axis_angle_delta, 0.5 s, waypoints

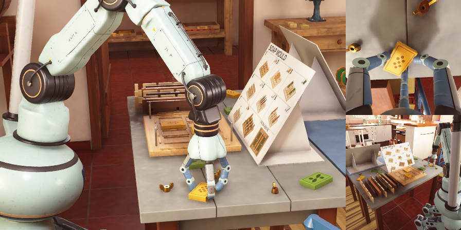R 266 -443 17, 1 0 -100, 67 -74 1, 51, tips 0 -40 147, 25 18 145, -23 18 145. Base. Camera -252 -1576 622, 34 89 -31, 93 -36 -3

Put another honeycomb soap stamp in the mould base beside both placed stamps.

position: 0.2 1.0 2.2; rotation: 0.30 0.43 0.85 0.2; gripper: 3.6; thumb: 0.0 1.4 -0.3; index: -0.1 -1.1 -0.1; middle: 0.1 -1.1 -0.1
